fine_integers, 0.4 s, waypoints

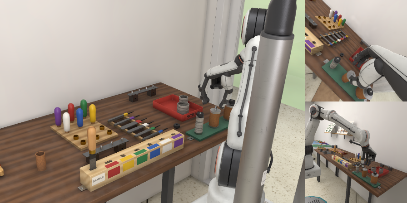R 475 -408 928, 4 1 -100, 97 25 4, 51, tips 21 30 177, 34 101 178, 9 102 178, -14 58 85, -31 57 77. Base. Camera -352 689 1512, 68 -62 -40, -66 -75 4
47486,-40819,92801,19115,24626,548,5058,2129,2995,17676,3373,10133,17837,901,10234,17837,-1398,5849,8527,-3090,5658,7748,0,0,0

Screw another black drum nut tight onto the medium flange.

52957,-34196,93740,19212,24736,293,4955,2139,3067,17677,3372,10167,17836,900,10240,17767,-1397,5704,9295,-3045,5563,8339,12,4,3
